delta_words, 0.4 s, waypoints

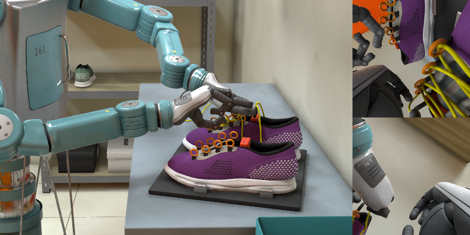R 123 405 1261, 84 51 19, 52 -85 -6, 4, tips 17 33 107, 18 61 108, 7 43 74. L 193 416 1356, 94 30 14, -15 0 99, 8, tips 17 -30 107, 18 -62 108, 7 -43 69. Base. Camera 555, 0 31 95, 100 -1 0

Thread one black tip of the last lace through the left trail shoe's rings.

R right 0 open 1t500500500m500500500 L left 12 up 37 away 5 tipnear 2 ccw 8 tipleft 9 close 1t500499499i500499500m500499505
